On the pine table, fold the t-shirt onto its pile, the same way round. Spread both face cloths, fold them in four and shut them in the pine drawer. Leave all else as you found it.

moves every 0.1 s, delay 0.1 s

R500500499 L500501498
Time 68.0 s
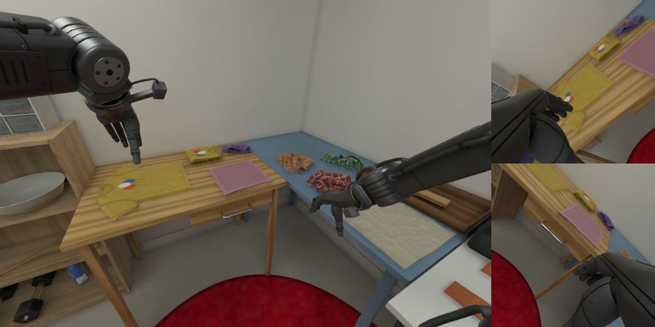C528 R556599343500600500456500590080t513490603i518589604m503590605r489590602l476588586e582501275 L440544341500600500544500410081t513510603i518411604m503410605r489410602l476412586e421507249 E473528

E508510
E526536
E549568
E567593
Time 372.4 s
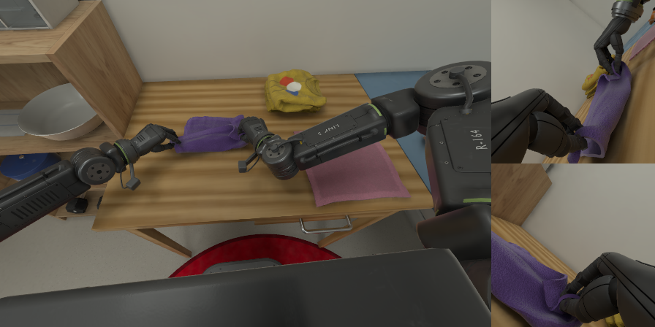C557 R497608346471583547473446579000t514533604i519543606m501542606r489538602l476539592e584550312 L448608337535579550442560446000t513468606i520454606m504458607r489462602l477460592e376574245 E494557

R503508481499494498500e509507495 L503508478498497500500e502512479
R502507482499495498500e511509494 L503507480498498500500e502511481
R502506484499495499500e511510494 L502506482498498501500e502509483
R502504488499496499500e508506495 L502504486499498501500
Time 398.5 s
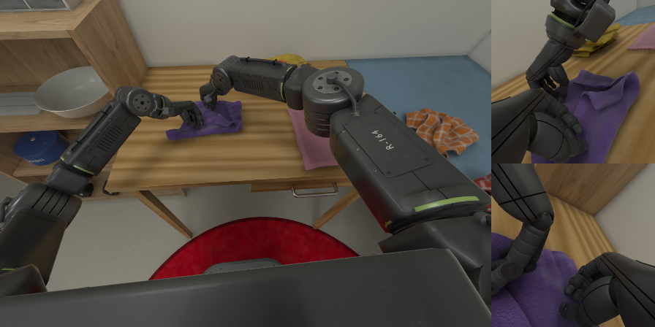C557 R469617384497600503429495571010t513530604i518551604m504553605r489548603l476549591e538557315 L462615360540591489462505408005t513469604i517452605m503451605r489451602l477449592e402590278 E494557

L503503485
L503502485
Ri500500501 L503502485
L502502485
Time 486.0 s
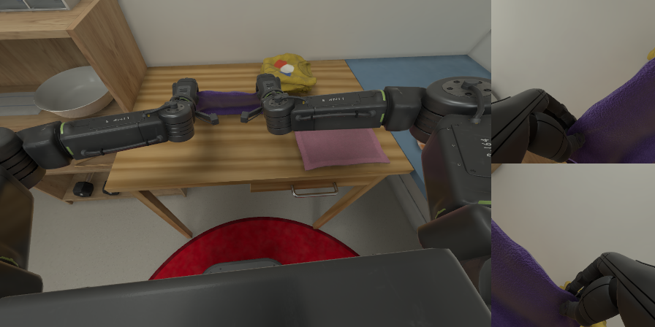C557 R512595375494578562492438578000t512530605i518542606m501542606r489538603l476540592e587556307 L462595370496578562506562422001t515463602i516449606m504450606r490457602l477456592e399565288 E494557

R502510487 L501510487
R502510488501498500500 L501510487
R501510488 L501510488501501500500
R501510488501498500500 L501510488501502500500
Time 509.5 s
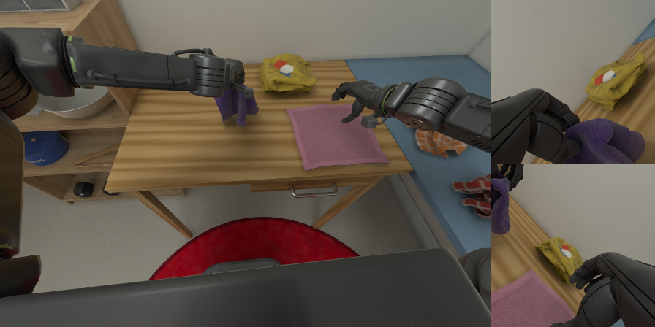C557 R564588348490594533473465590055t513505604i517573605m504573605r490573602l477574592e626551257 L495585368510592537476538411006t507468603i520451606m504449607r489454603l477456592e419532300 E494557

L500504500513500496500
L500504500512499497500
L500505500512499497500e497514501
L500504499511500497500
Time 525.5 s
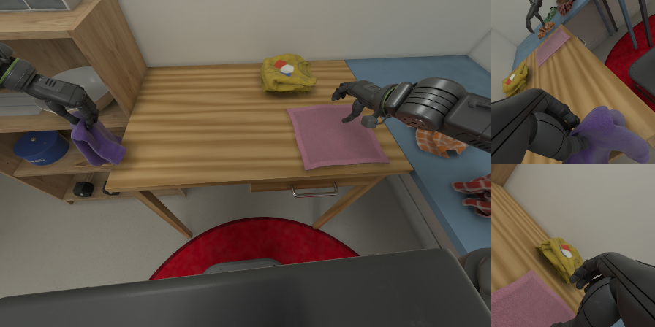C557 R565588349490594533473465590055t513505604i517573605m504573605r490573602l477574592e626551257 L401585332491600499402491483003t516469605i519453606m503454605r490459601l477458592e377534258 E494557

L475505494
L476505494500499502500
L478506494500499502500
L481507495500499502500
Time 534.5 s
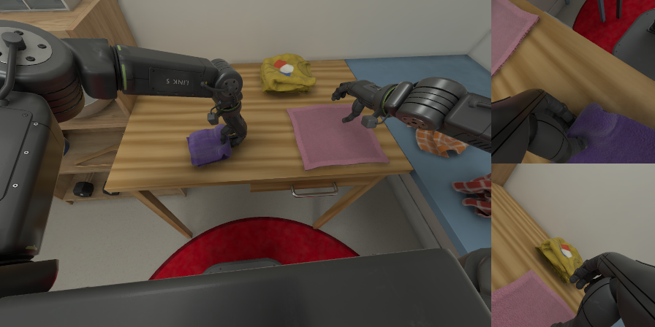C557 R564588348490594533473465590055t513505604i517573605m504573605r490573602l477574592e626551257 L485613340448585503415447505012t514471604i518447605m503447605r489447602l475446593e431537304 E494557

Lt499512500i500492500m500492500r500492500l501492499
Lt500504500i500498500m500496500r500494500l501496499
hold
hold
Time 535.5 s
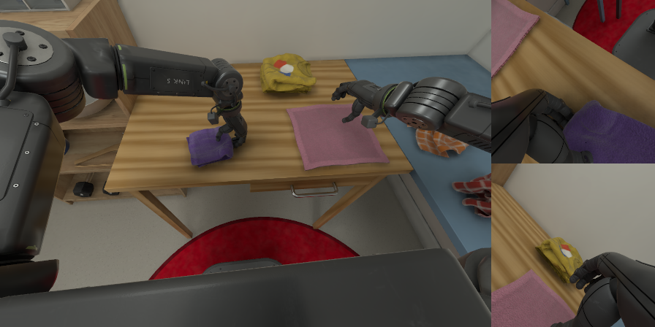C557 R564588348490594533473465590055t513505604i517573605m504573605r490573602l477574592e626551257 L485613340448585503415447506036t513485604i518437605m503436605r490436602l477434592e431537304 E494557

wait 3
L502501499
L505501499
L509500498
L512499497
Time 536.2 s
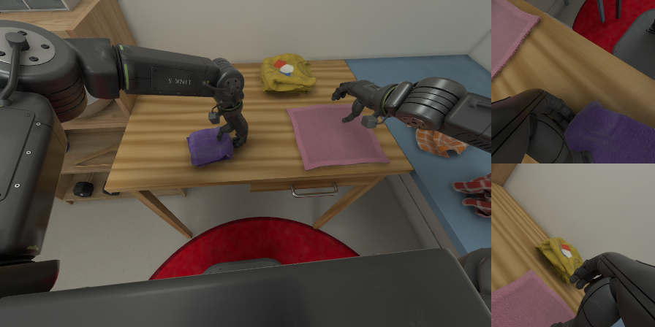C557 R564588348490594533473465590055t513505604i517573605m504573605r490573602l477574592e626551257 L486613340447585503415447506036t513485604i518437605m503436605r490436602l477434592e432537305 E494557

L515497497
L517496498501499499500
L518494499
L517492500501498497500
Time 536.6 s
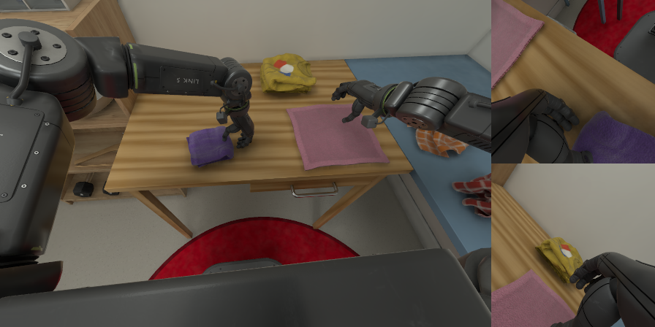C557 R564588348490594533473465590055t513505604i517573605m504573605r490573602l477574592e626551257 L491612340447585503415447506036t513485604i518437605m503436605r490436602l477434592e435537305 E494557

L516489500500496495500
L515486500500494492500
L513483501500492490500
L510482501501491488500
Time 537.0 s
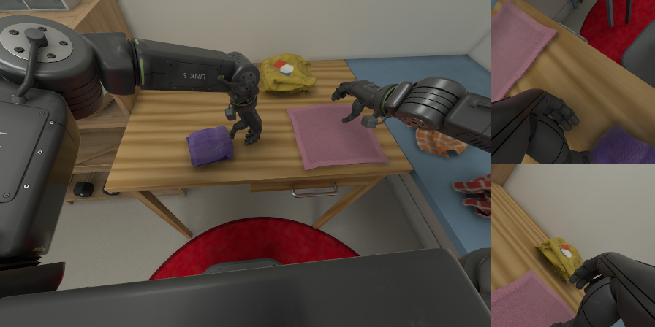C557 R564588348490594533473465590055t513505604i517573605m504573605r490573602l477574592e626551257 L497609340451587502413451502036t513485604i518437605m503436605r490436602l477434592e438536305 E494557

L507481501501491488500
L505481499501491488500
L504480499501491489500
L503480499501492489500
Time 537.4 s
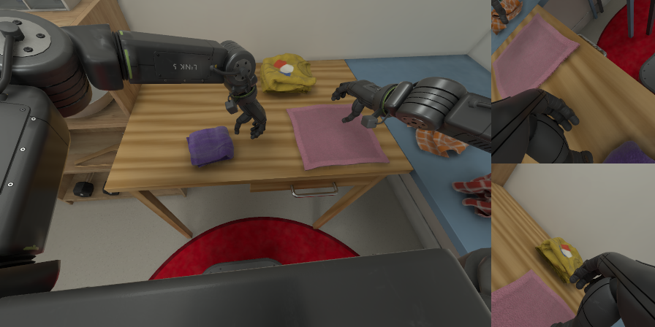C557 R564588348490594533473465590055t513505604i517573605m504573605r490573602l477574592e626551257 L500602340463593498407463493036t513485604i518437605m503436605r490436602l477434592e434534304 E494557

L502479500501491489500
L502479499502491489500
L501481499502492490500
L500483499502493491500
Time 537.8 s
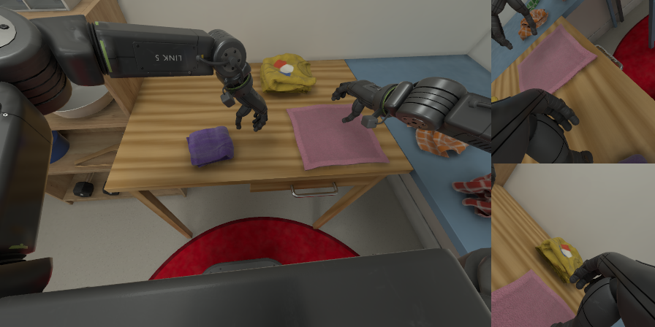C557 R564588348490594533473465590055t513505604i517573605m504573605r490573602l477574592e626551257 L502597341474596496405473484036t513485604i518437605m503436605r490436602l477434592e428532303 E494557

L499486499501495493500
L499490499501496495500
L499494499
L499498499500499498500
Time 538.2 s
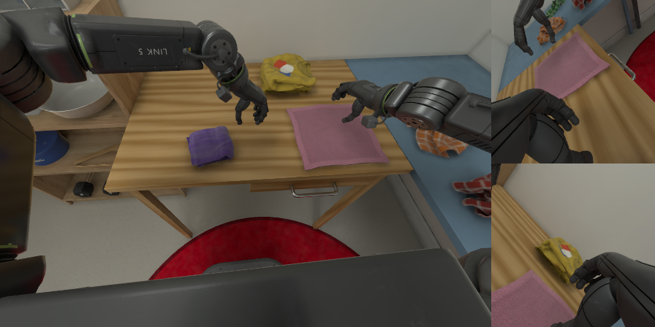C557 R564588348490594533473465590055t513505604i517573605m504573605r490573602l477574592e626551257 L502591341484599497404484476036t513485604i518437605m503436605r490436602l477434592e424530301 E494557

L499500499500499499500
hold
hold
hold
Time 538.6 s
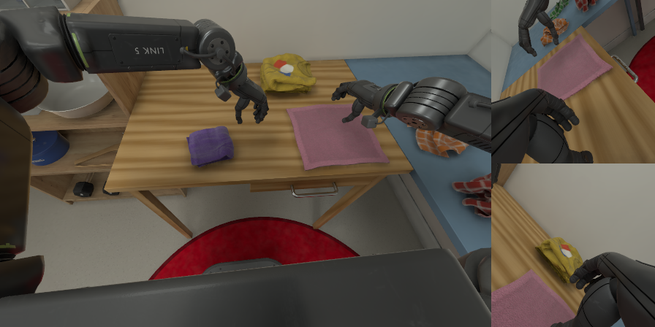C557 R564588348490594533473465590055t513505604i517573605m504573605r490573602l477574592e626551257 L502590341486599496404485475036t513485604i518437605m503436605r490436602l477434592e423530301 E494557

B500497500
B500486500
B500472500
B500459500
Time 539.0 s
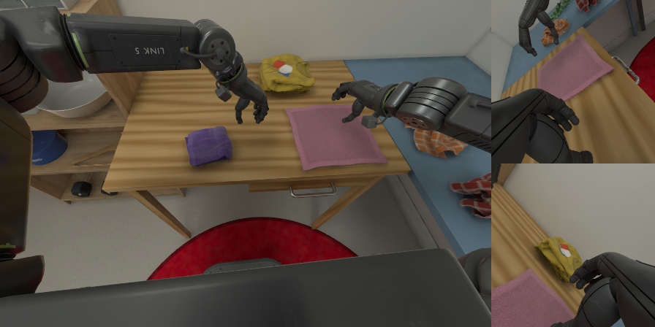C557 R566587349490594533473465590055t513505604i517573605m504573605r490573602l477574592e628551257 L504590341486599497404486474036t513485604i518437605m503436605r490436602l477434592e425530301 E494557

B500451500
B500447500
B500448501
B500455501
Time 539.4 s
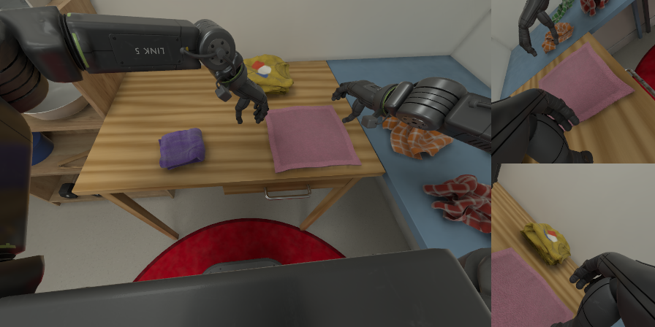C557 R563587352489594533472465590055t513505604i517573605m504573605r490573602l477574592e626550262 L501589344485599496405485473036t513485604i518437605m503436605r490436602l477434592e422529303 E494557

B500466500
R496499499500500499500 B500479500
hold
hold
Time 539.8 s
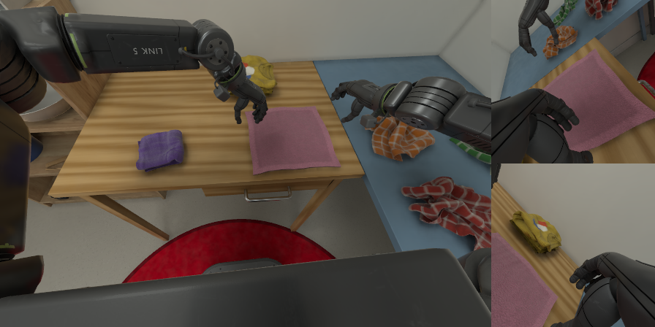C558 R560590352489594533472465589055t513505604i517573605m504573605r490573602l477574592e622553262 L498592343485599496405485473036t513485604i518437605m503436605r490436602l477434592e418532302 E494557

hold
hold
hold
hold
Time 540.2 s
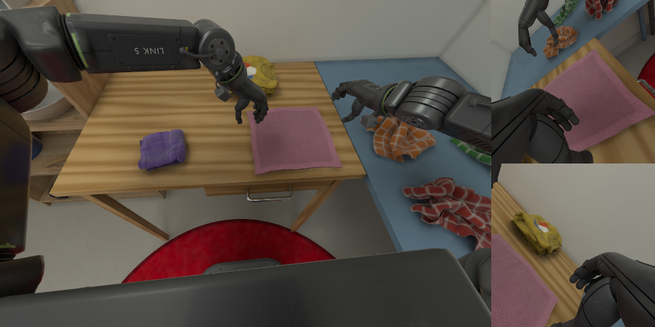C557 R564584352490594533472465590055t513505604i517573605m504573605r490573602l477574592e627548261 L502587343486599496405485474036t513485604i518437605m503436605r490436602l477434592e424527303 E494557

hold
hold
hold
hold
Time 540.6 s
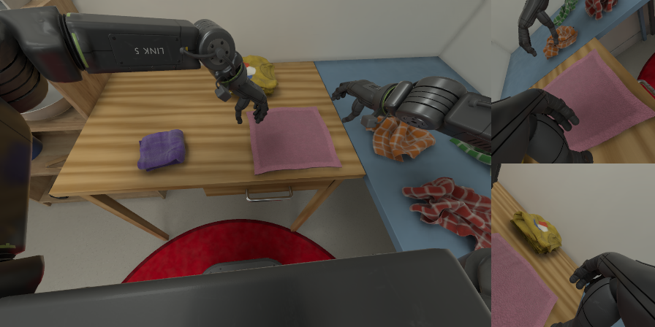C557 R564585352490594533472466590055t513505604i517573605m504573605r490573602l477574592e626548261 L502587343486599496405485474036t513485604i518437605m503436605r490436602l477434592e423527303 E494557

hold
hold
L503499497500501498500
L509497493499502493500e500499500
L519493489497503487500e500497499
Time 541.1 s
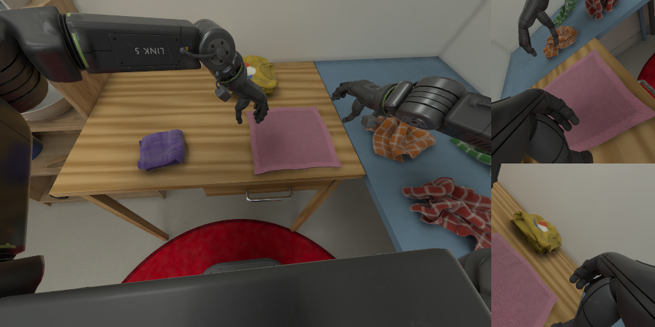C557 R564585352490594533472466590055t513505604i517573605m504573605r490573602l477574592e626548261 L502587343486599496405485474036t513485604i518437605m503436605r490436602l477434592e423527303 E494557

L528487486496504480500e500497499
L536480484496503474500e499498499
L541472486496500468500e498496498
L542465491497496464500e497497498
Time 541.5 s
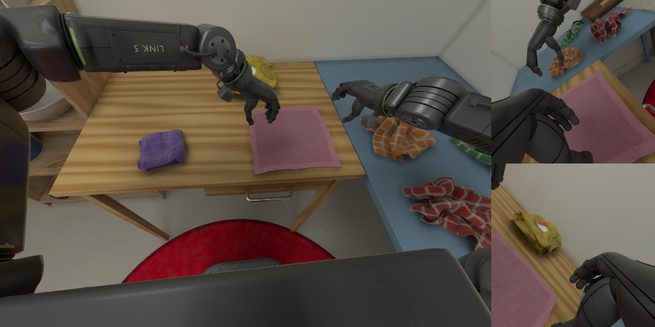C557 R564585352490594533472466590055t513505604i517573605m504573605r490573602l477574592e626548261 L509584340500600494403499477036t513485604i518437605m503436605r490436602l477434591e423526303 E494557

L539459500498489462500e497496498
L532458512499481463500e497497498
L521462525499472468500e497496498
L507473536499464475500e498496498
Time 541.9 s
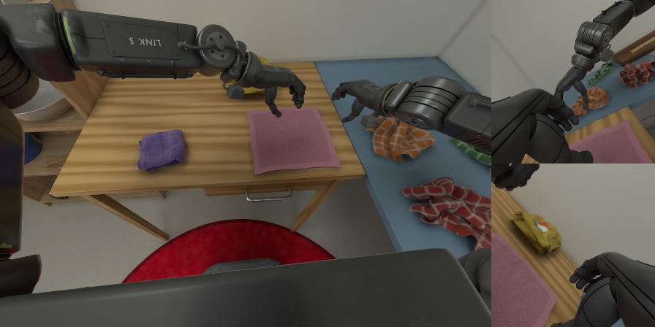C557 R564585352490594533472465590055t513505604i517573605m504573605r490573602l477574592e626548261 L526570339544590493414540469036t513485604i518437605m503436605r490436602l477434591e422525302 E494557

L491487543497458484500e498496498
L475505544495455495500e496496497
L460523538490454507500e497495497
L449538527486457517500e498494497
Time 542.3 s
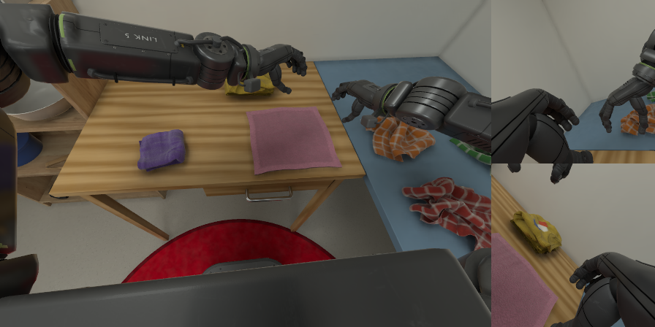C557 R564585352490594533472466590055t513505604i517573605m504573605r490573602l477574592e626548261 L527563352562577514445555438036t513485604i518437605m503436605r490436602l477434591e421524301 E494557

L443549511482462524500e499493497
L441552496479468528500e499493497
L443550482477475529500e500492497
L448543474476481528500e500494498
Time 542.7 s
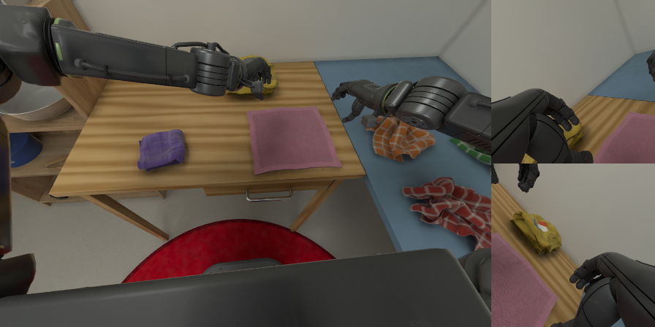C557 R564585352490594533472466590055t513505604i517573605m504573605r490573602l477574592e626548261 L509577359535591522470533410036t513485604i518437605m503436605r490436602l477434591e420523300 E494557

L456535471478487524500
L466526472482492520500
L477517478487495514500
L487509487
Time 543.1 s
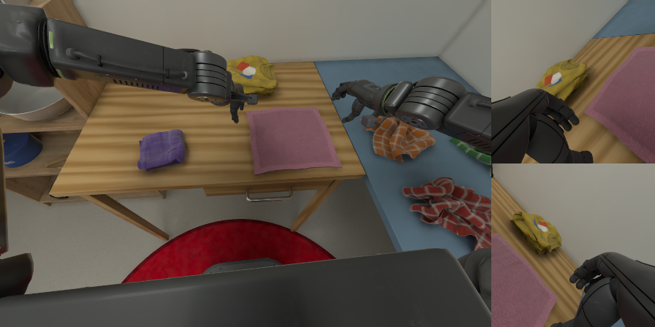C557 R564585352490594533472465590055t513505604i517573605m504573605r490573602l477574592e626548261 L494589352509600504482506402036t513485604i518437605m503436605r490436602l477434591e420521300 E494557

L494505493496499504500
hold
hold
hold
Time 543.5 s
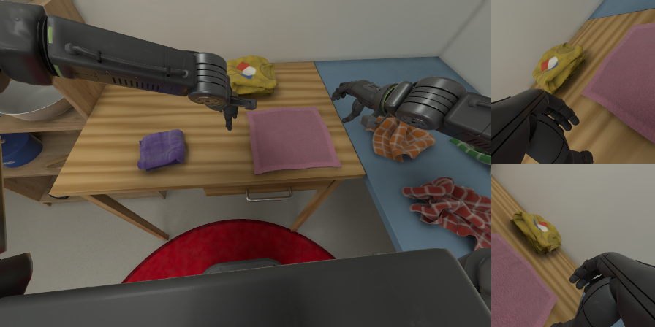C557 R564585352490594533472466590055t513505604i517573605m504573605r490573602l477574592e626548261 L490592347499600496485495401036t513485604i518437605m503436605r490436602l477434591e420520300 E494557

R499502499499500500500 L501502500500499500500t500501500i500498500m500499500r500499500l500499500
R498505500498501500500 L503503500t500507500i500493500m500493500r500493500l500493500
R498508501497502499500 L507505501501497500500t500510500i500490500m500491500r500490500l501493501
R498511502496503499500 L510507501501496500500
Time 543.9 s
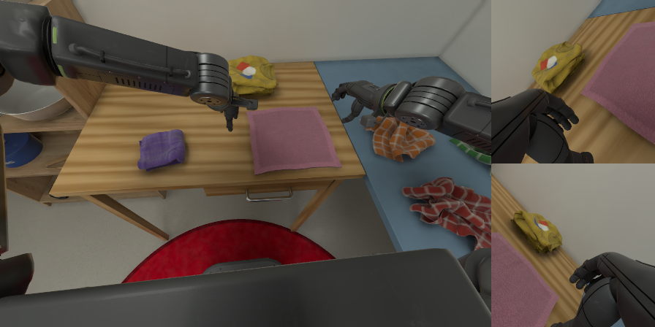C557 R564585352490594532473467590055t513505604i517573605m504573605r490573602l477574592e626548262 L490593347499600495485495401042t513488605i518433605m503433605r490433602l477430592e421521300 E494557

R497514502494504498500 L513510502502495499500
R497517502493504498500 L516512502502495499500l500498499
R497519503492505498500 L518513502502494500500
R497519504492505498500 L518513502502494500500
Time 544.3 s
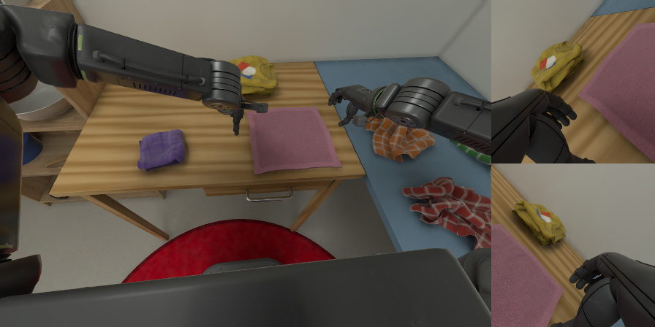C557 R563589353492596527476472593055t513505604i517573605m504573605r490573602l477574592e625549265 L494595348500600496490496401055t513495604i518427605m503427605r490427602l478427592e425522302 E494557

R497519504492505498500 L519514502502494500500
R497519503492505498500 L518514502502494500500
R497520503492505498500 L518514502502494500500
R497520503492505498500 L518513503502494499500l499497499
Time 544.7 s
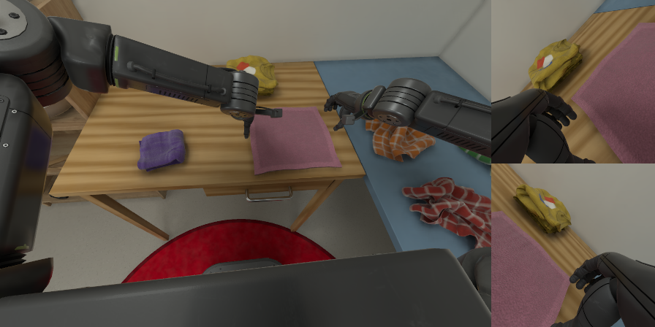C557 R563596354496598517481483597055t513505604i517573605m504573605r490573602l477574592e623551271 L501600349499600498498498400055t513495604i518427605m503427605r490426602l478428592e433526305 E494557

R497520504492505498500 L519513503502494499500
R497519503493505498500 L519513502502494499500
R497517503493505499500 L517512502502494500500
R497515502494504499500 L514510501502495500500
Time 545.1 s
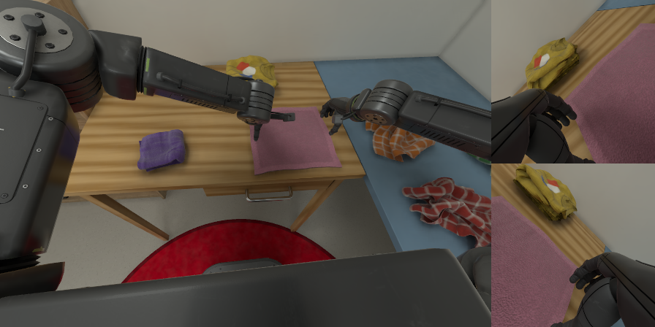C557 R562603355499600508487492599055t513505604i517573605m504573605r490573602l477574592e621554276 L507604351500600500505500400055t513495604i518427605m503427605r490426602l478428592e440530307 E494557

R498512502495503499500 L511508501502496500500e517503501
R498509501497502499500 L507506500
L504504500
hold
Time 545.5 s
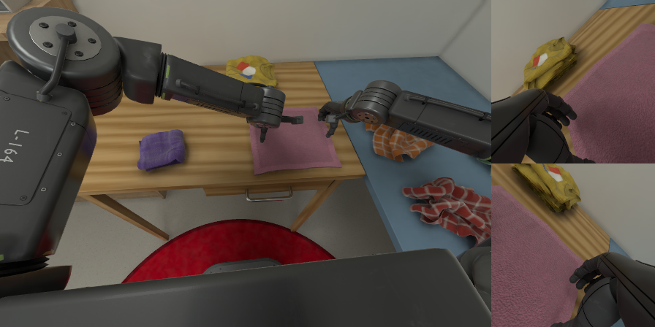C557 R562607356499600503490497599055t513505604i517573605m504573605r490573602l477574592e619555279 L511607351500600502509502400055t513495604i518427605m503427605r490426602l478428592e446532308 E494557

hold
hold
R499503499 L499503499
R499505499 L500505499
R499508500 L500508499500499500500
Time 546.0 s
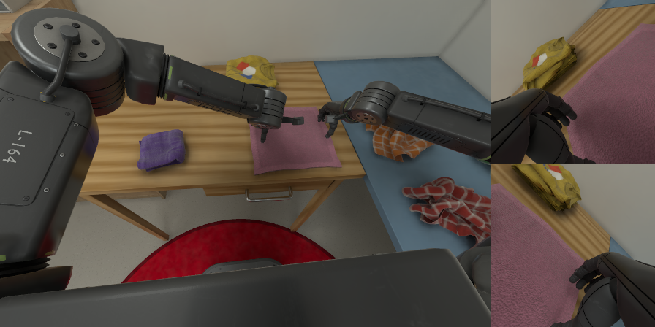C557 R562607356500600502490498599055t513505604i517573605m504573605r490573602l477574592e619555279 L512607351500600502509502400055t513495604i518427605m503427605r490426602l478428592e447532308 E494557

R499510500 L500510499e499512502
R499512500 L499512499e498517503
R499512500 L499512500e496516502
R500510499 L499511500
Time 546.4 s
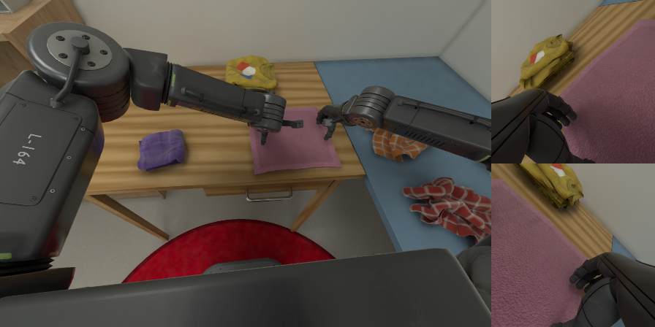C557 R561610356500600502490498599055t513505604i517573605m504573605r490573602l477574592e618556280 L512610351500600502510502401055t513495604i518427605m503427605r490426602l478428592e447535308 E494557

R500508499499501500500 L499509500
R500505499
hold
R499501499500500499500
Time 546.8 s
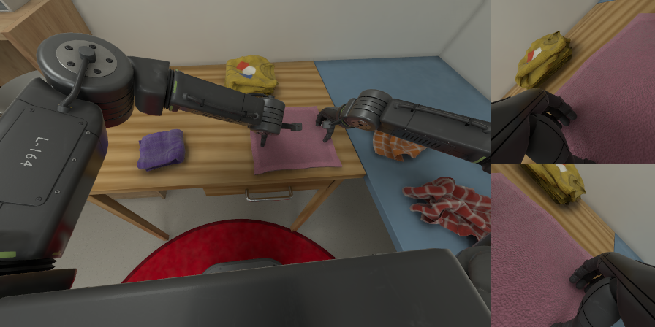C557 R562613356500600501491498600055t513505604i517573605m504573605r490573602l477574592e618557280 L512613352500600502510502401055t513495604i518427605m503427605r490426602l478428592e447538309 E494557

hold
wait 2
R499501499 L499501499
R499502499 L499502499
R499503499 L499504499
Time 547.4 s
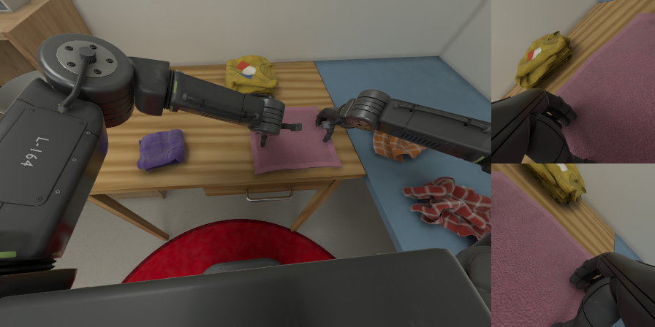C557 R562613356500600502491499600055t513505604i517573605m504573605r490573602l477574592e618557280 L512613352500600502510502401055t513495604i518427605m503427605r490426602l478428592e447538309 E494557

R499504499 L499504499
R499504499 L499505499
R499504499 L499505499
Rm499501500 L499505499
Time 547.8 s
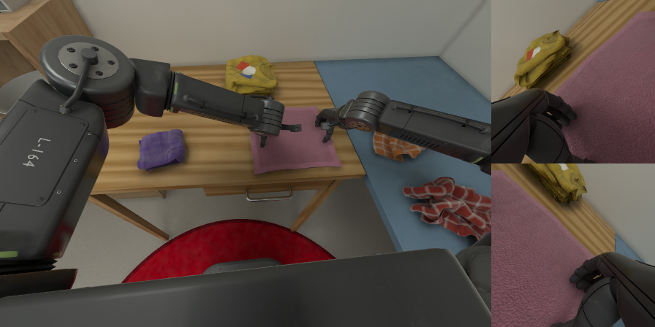C557 R562614356500600502491498600055t513506604i517573605m504573605r490573602l477574592e618557281 L512613352500600502510502401055t513495604i518427605m503427605r490426602l478428592e447539309 E494557

hold
Lm500499500
R500503500t501500501 L500504499
Rm500501501 Lt500499500
Lm501499501
hold
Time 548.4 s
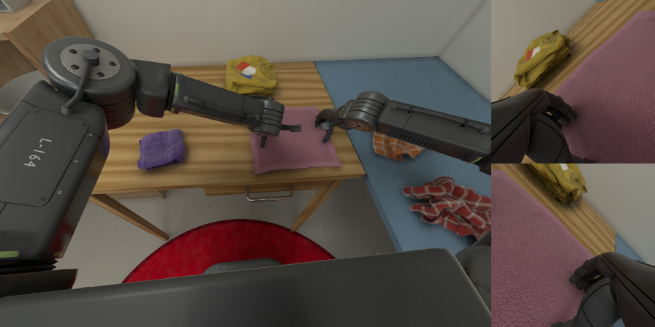C557 R562614357500600501491499600055t512506605i517573605m503573605r490573602l477574592e618558281 L512614352500600502510502401055t513494604i517427605m503427605r490426602l478428592e447540309 E494557

Rt501499500i501499500 Li500501500
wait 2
Rt500503500i500494500m500495500r500495500l500497500 Lt500494500i500505500m500505500r500505500l499502499
Rt500504500l500497500
Rm500495500r500495500l500497500 L499503499i500505500
Ri500495500m500495500r500495500l499500499 Lt500494500i500505500m500505500r500505500l500503500
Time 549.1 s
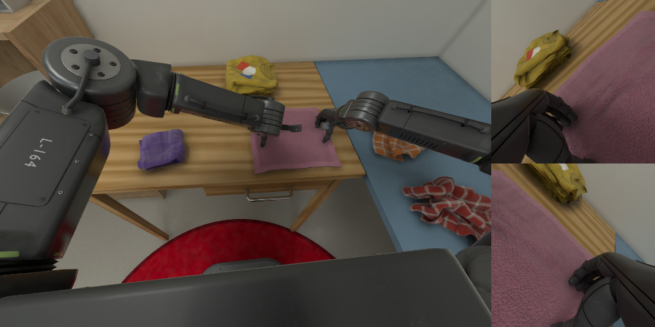C557 R562614357500600501491499600050t512506605i518568605m503569605r490569602l478569593e618558281 L512614352500600502510502401050t512493604i517430605m504430605r490431602l477430592e447540309 E494557

Rt500504500i500495500m500495500r500495500l499502498 L499504500i500505500m500505500r500505500l500506500
Ri500495500m500495500r500495500l499504498 L499504500t500495500i500505500m500505500r500505500
Rt500505500i500495500m500495500r500495500l500507498 Lt500495500i500505500m500505500r500505500l500505500
Ri500495500m500495500r500495500l500506499 Li500505500m500505500r500505500l500505500
